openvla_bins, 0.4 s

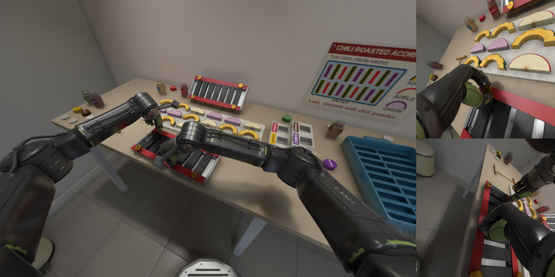R -134 95 576, -1 72 69, -76 -45 46, 0, tips 15 48 122, 23 46 123, 5 47 124, -10 43 56, -22 42 51. L -231 -44 718, -1 73 69, 30 66 -69, 16, tips 17 -31 123, 24 -62 125, 4 -62 124, -10 -40 60, -21 -40 55. Base. Head 0 44. Camera 510, 0 -72 -70

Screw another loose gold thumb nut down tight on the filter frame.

128 128 128 128 128 128 0 128 128 128 128 128 128 128 128 128 128 128 128 128 128 128 127 128 129 128 173 171 2 127 129 128 127 129 128 128 128 128 128 127 127 128 127 126 128 128 128 128 128
